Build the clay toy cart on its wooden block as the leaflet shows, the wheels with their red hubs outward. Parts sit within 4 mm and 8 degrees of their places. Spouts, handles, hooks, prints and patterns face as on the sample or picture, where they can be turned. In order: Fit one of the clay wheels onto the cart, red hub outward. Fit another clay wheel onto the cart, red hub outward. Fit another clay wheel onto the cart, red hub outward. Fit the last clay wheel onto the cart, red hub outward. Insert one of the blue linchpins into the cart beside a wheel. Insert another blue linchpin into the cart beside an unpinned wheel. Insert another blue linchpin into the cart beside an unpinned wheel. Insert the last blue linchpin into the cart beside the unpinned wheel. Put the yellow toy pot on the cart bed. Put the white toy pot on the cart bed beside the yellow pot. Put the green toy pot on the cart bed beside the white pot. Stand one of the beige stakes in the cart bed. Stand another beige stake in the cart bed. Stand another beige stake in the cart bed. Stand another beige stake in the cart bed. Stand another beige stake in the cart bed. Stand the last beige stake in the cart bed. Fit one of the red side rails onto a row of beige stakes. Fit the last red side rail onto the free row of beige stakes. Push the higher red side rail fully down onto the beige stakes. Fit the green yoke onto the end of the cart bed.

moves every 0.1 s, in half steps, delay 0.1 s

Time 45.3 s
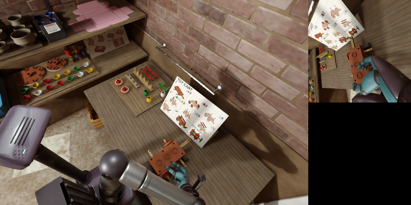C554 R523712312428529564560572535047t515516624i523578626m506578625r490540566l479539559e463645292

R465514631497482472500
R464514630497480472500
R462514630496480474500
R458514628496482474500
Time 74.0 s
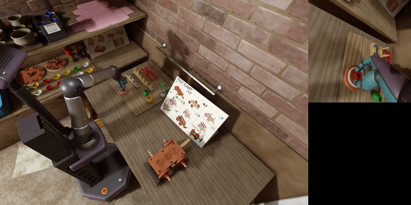C554 R442744458525590465494537593019t515528624i525562626m506563625r490543556l478541551e402646380

R555498378469500477500
R555498378468500479500
R555498378468498479500
R555498378468498479500
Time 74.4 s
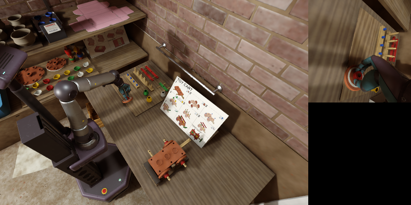C554 R454744434537577448501556583019t515528624i525562626m506563625r490543556l478541551e399644373

R556500376469498477500
R555498378470500478500
R555500378470500478500
R553500377470500480500
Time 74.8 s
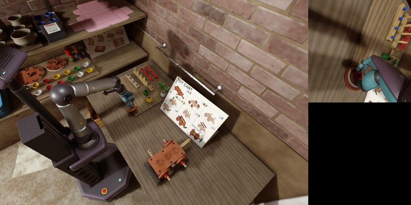C554 R463743414545563436508568573019t515528624i525562626m506563625r490543556l478541551e397643367

R553500377468498479500
R551500376468498479500
R549500375469498477500
R546500372470498478500t505528489i496484494
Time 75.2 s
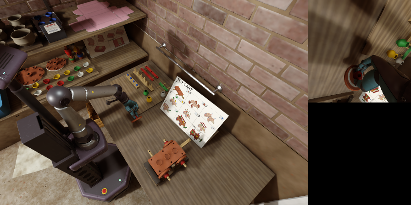C554 R472743392552543427517579559019t515528624i525562626m506563625r490543556l478541551e396643364

R545500371470500478500
R542502372470500480500
R540502371468500479500
R537502372470498480500
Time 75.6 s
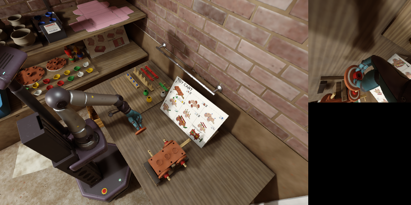C554 R480742370556522420527586543019t516528624i523563626m506563625r490543556l478541551e395643363

R537502378471498481500
R534502390475498482500
R529502415482498487500
R525502439
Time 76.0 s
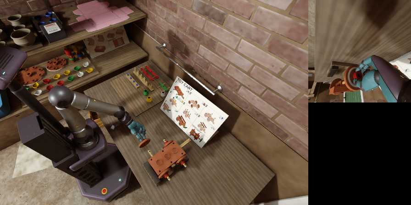C554 R486742350558504419536588530019t516528624i523563626m506563625r490543556l478541551e399643366

R516502465
R507500484t502528490
hold
hold
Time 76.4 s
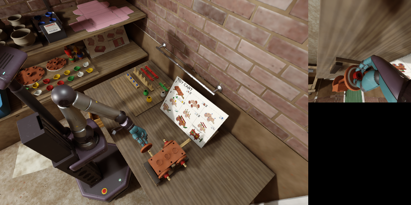C554 R488742346559502419537588529019t516528624i523563626m506563625r490543556l478541551e400644367

hold
hold
R500500500
R502500501
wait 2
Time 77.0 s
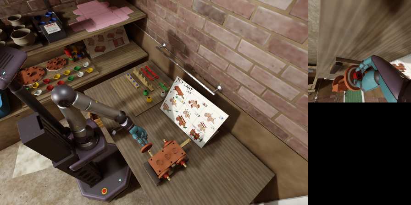C554 R488742346559502419537588529019t516528624i523563626m506563625r490543556l478541551e400644367

hold
R504500491499498497500
R508500482497496497500
R511500476
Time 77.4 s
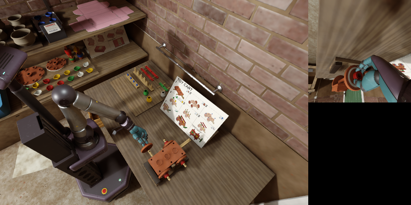C554 R489742345560501420537588529019t515528624i523563626m506563625r490543556l478541551e401644368

R512500479
R511498481
R511500485
R508498488e502502510
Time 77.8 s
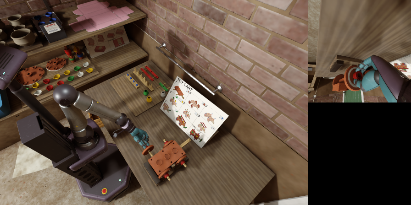C554 R491742342560500420538588529019t515528624i523563626m506563625r490543556l478541551e402644368

hold
hold
Ri498485495
hold
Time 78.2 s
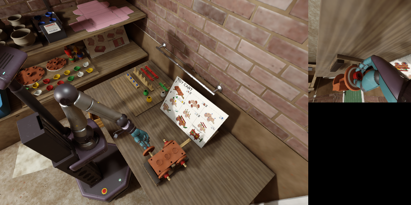C554 R492742341560500420538588528019t515528624i523563626m506563625r490543556l478541551e402644369

R502500496
R508500488
R515500476
R521500468
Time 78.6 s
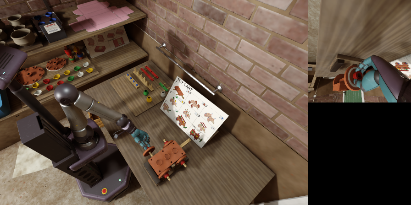C554 R493742339560500420538588528019t515528624i524563626m506563625r490543556l478541551e403644370

R524500467
R523500469
R519500471
R513500480
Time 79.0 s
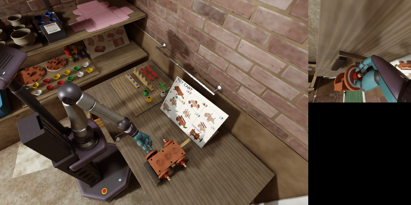C554 R497742334560500420538588528019t515528624i524562626m506562625r490543556l478541551e406645371

hold
hold
hold
Rt502522493i498489496m500490495
Rt500508498i499496499m500497499
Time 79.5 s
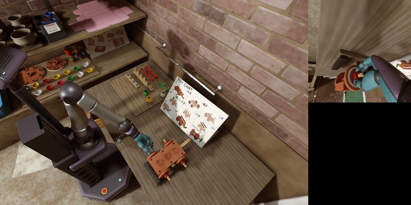C554 R498742333560500420538588528019t515528624i524562626m506562625r490543556l478541551e406645372

Rt500499500i500501500m500501500
Rt500497500i500503500m500503500
Rt501495500i500505500m500505500
Rt501489500i500514500m500513500r500498504l500500503
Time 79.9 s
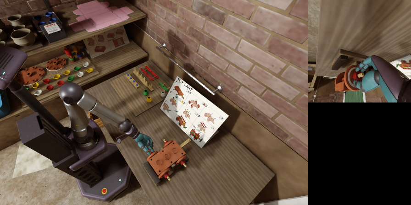C554 R498742333560500420538588528026t515524624i524565626m506566625r490543556l478541551e406645372

Rt500492500i500511500m500510500l500499503
Rt500496500r500498507l501498506
Ri500501500r500500504l500499504
Rr500500503l500500503
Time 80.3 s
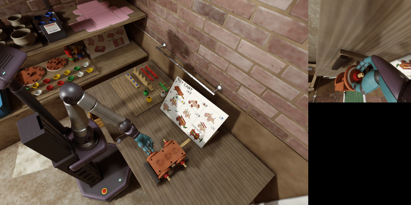C554 R498742333560500420538588528043t515517625i524576626m506576625r490541562l479540556e406645372

R497500501r500500502l500500502
R487500514r500500502
R475500531r500500502
R465498548r500500502l500500501
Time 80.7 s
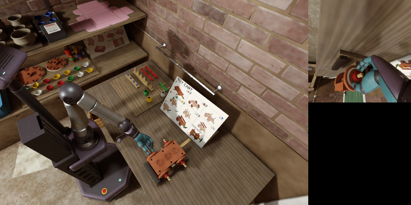C554 R496742335560500420538588528043t515518625i524576626m506576625r490541564l478540558e405645371

R464498561502502501500
R468498576513506501500r500499501
R473498589523512502500l501500501
R477496606533518504500
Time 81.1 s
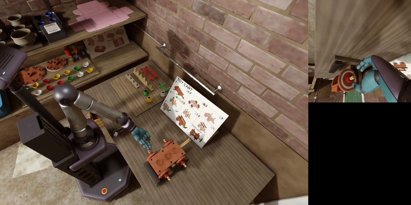C554 R490742347558505419538587533043t515518625i524576626m506576625r490540566l478540559e400644368

R480496618538520504500
R479496624540522505500
R479498626540522505500
R479498626541522505500
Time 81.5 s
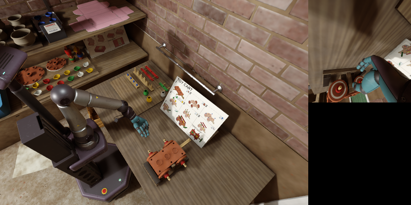C554 R487742369547526416541578547043t515518625i524576626m506576625r490540566l479540560e399644368

R479498624541520505500
R480496623542520504500
R480496623540522503500
R480496623540522505500
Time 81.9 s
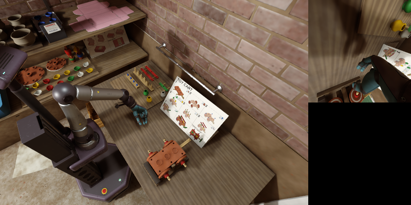C554 R483742391536547419546566559043t515518625i524576626m506576625r490540566l479540560e400644372

R480496623541522505500
R479496620541520505500
R479496620542520504500
R479496620540520503500
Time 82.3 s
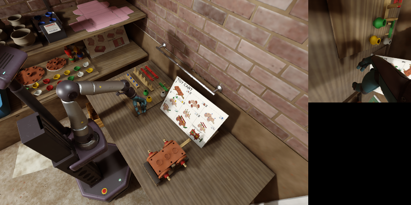C554 R479743414524567430553552567043t515518625i524576626m506576625r490540566l479540560e402645376

R479496620540522505500
R479498620540522505500
R479498620540520505500
R478498617542520504500
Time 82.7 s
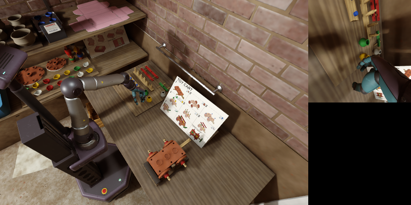C554 R475743436514582445561536570043t515518625i524576626m506576625r490540566l479540560e404647383

R478496617542520504500
R478498617542522504500
R478498617540522505500
R478500617540520505500
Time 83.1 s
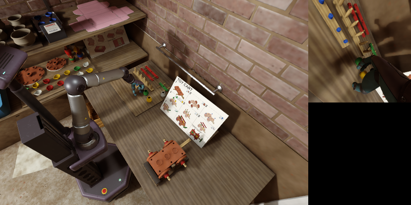C554 R471743458506594466569520569043t515518625i524576626m506576625r490540566l479540560e406649389

R478500617540520503500
R478500613540520503500
R480504603540520505500
R487522569533516504500
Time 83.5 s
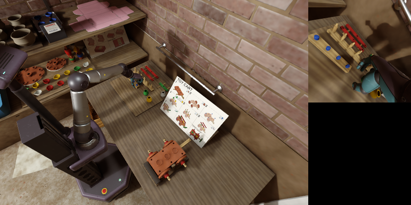C554 R467744480501599488577506563043t515518625i524576626m506576625r490540566l479540560e406652397

R493540534525512502500
R498548510515508500500
R500546500
R499528497
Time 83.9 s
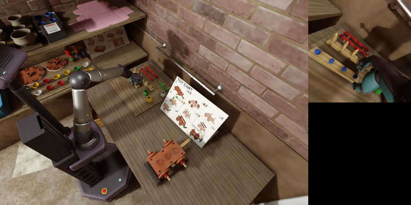C554 R466752485500600500581500559043t515518625i524576626m506576625r490540566l479540560e405654402

R499514497
hold
hold
hold
hold
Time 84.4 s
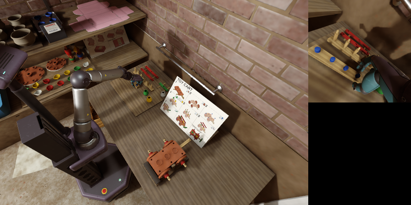C554 R466753485500600500581500559043t515518625i524576626m506576625r490540566l479540560e405655403

hold
R500496496
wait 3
Rt500505500i500493499m500495500
hold
Rt500505500i500493500
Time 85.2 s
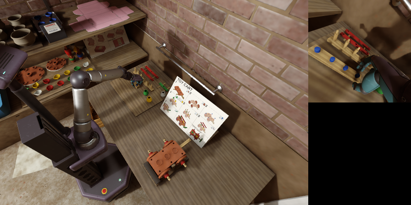C554 R466753485500600500581500559038t515520625i524572626m506573625r490540566l479540560e405655402

Rt500505500i500495500m500495500
Rt500504500i500496500
Rt500505500i500494500m500495500
Rt500505500i500495500m500495500
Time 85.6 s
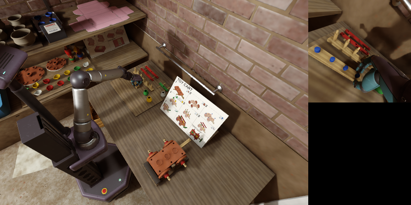C554 R466753485500600500581500559027t515525625i524566625m506568625r490540566l479540560e405655402

Rt500505500i500495500m500495500
Rt499505500i500494500m500495500
Rt499505500i500495500m500495500
Rt500505500i500494500m500495500
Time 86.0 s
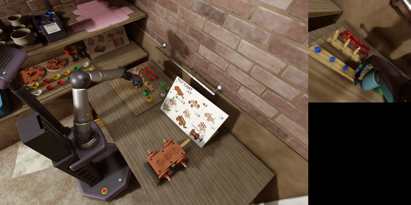C554 R466753485500600500581500559013t515532625i524558626m506561625r490540566l479540560e405655402

Rt500505500i500494500m500495500
Rt500506500i500494500m500495500
Rt500500499i499499499m500495500
Rt501503499i499497499m500499500
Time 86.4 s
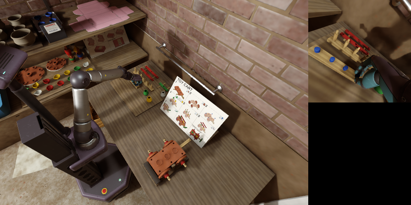C554 R466753485500600500581500559006t514534625i525555626m506556626r490540566l479540560e405655402

Rt501508497i498495498m500498498r500500499l500500499
Rt501514496i499493498m500498498r500500497l500500497
Rt501512497
Rt502510498r500500497
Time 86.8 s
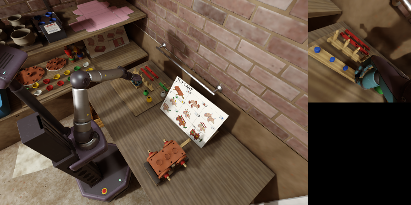C554 R466753485500600500581500559005t514536624i525554626m506557625r490540564l479540557e405655402

Rm500495498r500500497l501501498
Rt502510497l501501498
Ri498494498r500500497l501501498
Rr500500497l500500498
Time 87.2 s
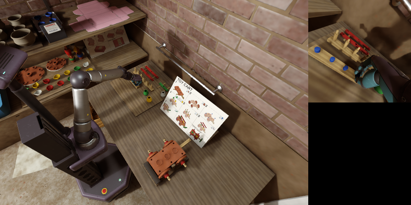C554 R466753485500600500581500559004t514536625i525554626m506557625r490540561l479541555e405655402

Rl500500498
R499496497t502511497i498493498r500501497l500500498
R499478497l500500498
R500458496l500501498
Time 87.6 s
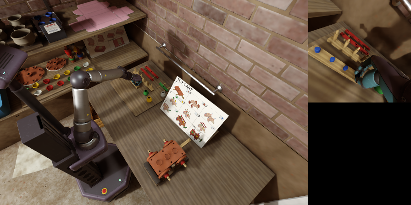C554 R466753485500600500581500559004t514536625i525554626m506557625r491541557l479541552e405655402

R504436491500498500500m499494497r499501499
R507428479500496500500t503512496
R521440448500494500500r499502499
R534456414503494499500i498493497
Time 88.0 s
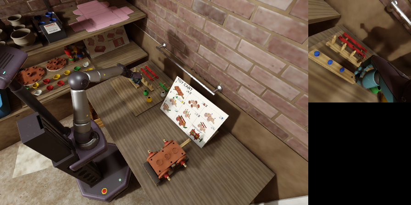C554 R467743483500600500580500560004t514536625i525553626m506556625r490541556l478542551e405651394

R545472389503494499500
R548476379501494498500t502512496
R548478379500492500500
R548476379500492500500
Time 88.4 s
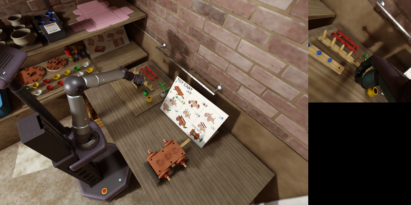C554 R474738464501600501578499563003t515536624i525553626m506556625r490543556l478542551e405646380

R548476379500492500500
R548476379500492500500
R548476379501492498500
R549476380501492498500
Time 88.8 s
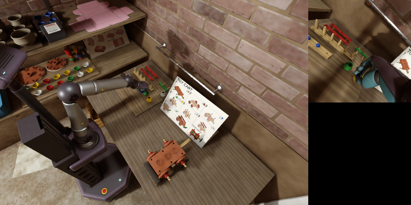C554 R483734443501600501575499566003t515536624i525553626m506556625r490543556l478542551e403644369

R548478379
R548478379500494500500
R548478379500492500500
R550478378501492498500
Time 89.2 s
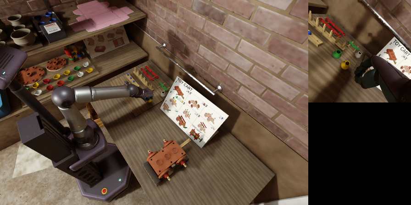C554 R491730422501600502572498569003t515536624i525553626m506556625r490543556l478542551e400643364

R549476380499492497500
R548476379499492497500
R548476379500492500500
R548478379500492500500
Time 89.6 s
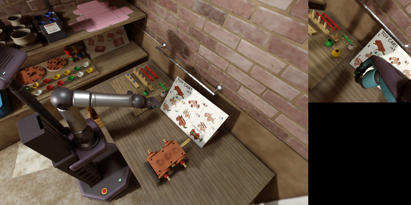C554 R500726401502600502569497572003t515536624i525553626m506556625r490543556l478542551e402643363

R549478380501492498500
R549478380501492498500
R548478379501494498500
R548478379500494500500
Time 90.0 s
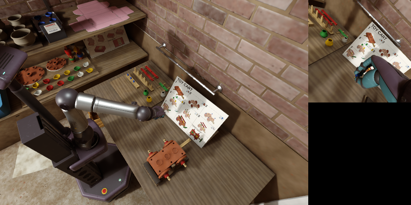C554 R509722380503600503565496576003t515536624i525553626m506556625r490543556l478542551e410645362

R547478381500494500500
R548482383500492500500e572520486
R540500402501492498500
R529522425501494498500
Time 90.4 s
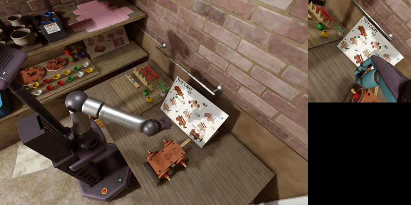C554 R518719357503600503561496579003t515536624i525553626m506556625r490543556l478542551e421648359

R514538458
R504542482500498500500
R499530497
hold
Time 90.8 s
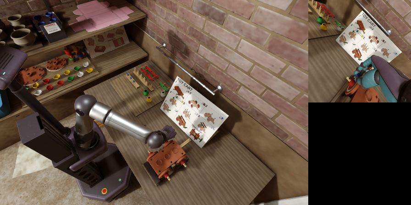C554 R520725352503600503560495580003t515536624i525553626m506556625r490543556l478542551e427650357

hold
R498498499
hold
R498500499
R498510499
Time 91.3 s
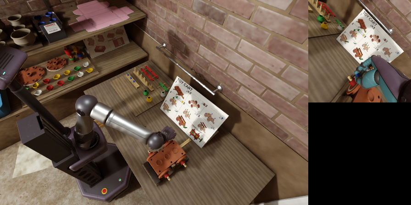C554 R520726352503600503560495580003t515536624i525553626m506556625r490543556l478542551e427650357

R496522500502500501500
R496526500
R496526500502500501500
R497522501
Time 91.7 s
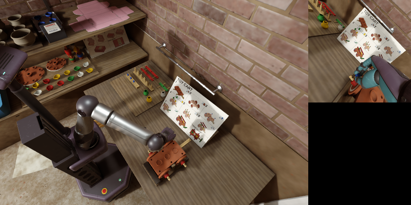C554 R520730352503600504560495580003t515536624i525553626m506556625r490543556l478542551e428650357

R497520501
hold
hold
R498500499
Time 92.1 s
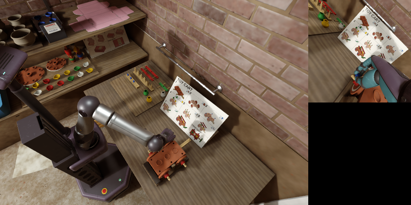C554 R520733352503600504560495580003t515536624i525553626m506556625r490543556l478542551e429651357

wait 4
R497500501
hold
hold
R497498501
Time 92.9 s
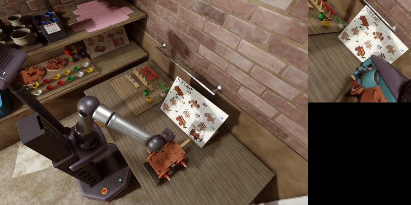C554 R520733352503600504560495580003t515536624i525553626m506556625r490543556l478542551e429651357

hold
Ri497492497m500494497
R498500499
R498506499
R498512499
R498516499
R498516499
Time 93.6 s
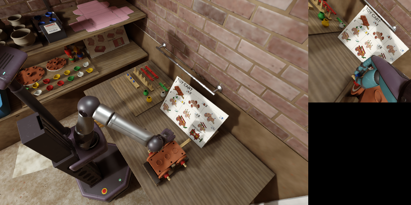C554 R520734352503600504560495580004t514536624i524553626m506556625r490543556l478542551e429651357

hold
hold
hold
Rt501509498i498494498m500495498
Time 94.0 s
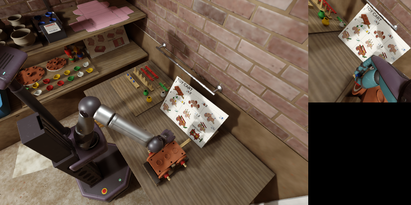C554 R520736352503600504560495580004t514536624i524553626m506556625r490543556l478542551e430651356

Rt500503499i499498499m500498499
Rt500499500i500501500m500501500
Rt500497500i500503500m500503500
Rt501495500i500505500m500505500
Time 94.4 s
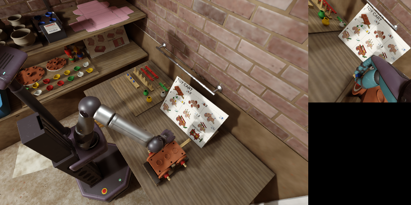C554 R520736352503600504560495580007t514534625i524555626m506558625r490543556l478542551e430651356

Rt501489500i501514500m500512500r500500503l500500503
Rt501493499i499514499r500499504l500499503
Ri499509499m500505500r500498507l501498506
Ri499502500r500499504l501498505
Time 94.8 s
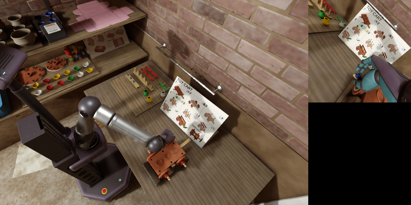C554 R520736352503600504560495580027t515526624i524569625m506569625r490541561l479540556e430651356

Ri500499500r500501504l500500503
R497496501m501499500r500500502l500500502
R497478501t500500501r500500502l500500502
R497458503
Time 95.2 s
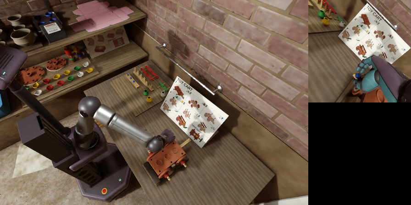C554 R520735353503600504560495580026t515526624i524567625m506567625r490541564l478540558e430651357

R492442512500502500500r500499501
R485442528500504500500r500499501
R470462561500506500500
R457488590500506500500
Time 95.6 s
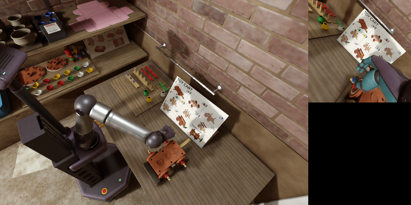C554 R517726359503600504562495578026t515526625i524567625m507567625r490540566l478540559e423648359

R448508612499506502500
R447514619499506502500
R446516620500506500500
R446516620500506500500
